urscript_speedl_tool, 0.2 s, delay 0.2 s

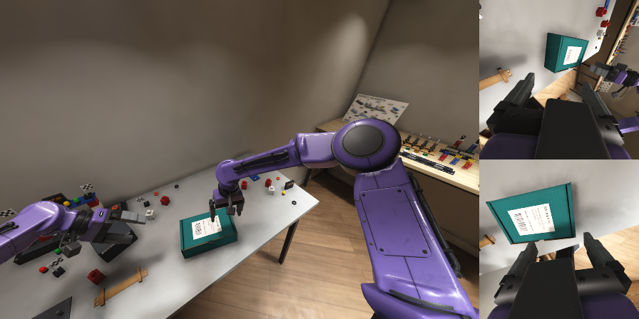R -53 531 376, -11 99 -3, 94 11 33, 94. L -349 500 294, 70 67 25, 63 -75 22, 94. Base. Camera 688, 0 58 81, 100 0 0

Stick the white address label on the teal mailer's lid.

speedl(in_tool([-0.016, 0.041, -0.024, 0.07, 0.01, 0.00]), a=5) # right
rq_move(1) # right
speedl(in_tool([0.000, 0.000, 0.000, 0.00, 0.00, 0.00]), a=5) # left
rq_move(0) # left
set_base([0.000, 0.000, 0.00])
